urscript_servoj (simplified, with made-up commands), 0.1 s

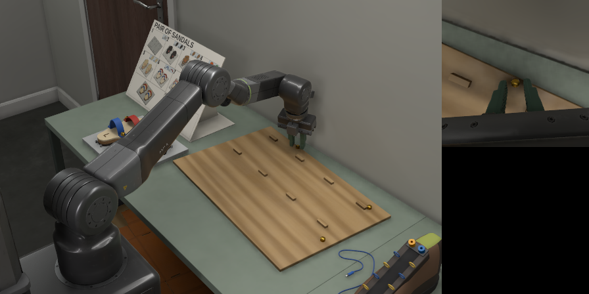R joints -14 81 22 3 63 -11, 856 141 31, 20 10 -97, 41 -91 0, 25. Torso joints 496. Base. Camera -298 -968 1071, 50 66 -55, 79 -61 -1
servoj([-0.2432, 1.4220, 0.3927, 0.0491, 1.1037, -0.1981])
rq_move(196)
set_torso([0.496])
set_base([0.000, 0.000, 0.0000])

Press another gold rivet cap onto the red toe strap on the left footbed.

servoj([-0.2427, 1.4305, 0.3872, 0.0498, 1.1012, -0.2013])
rq_move(254)
set_base([0.000, 0.000, -0.0001])
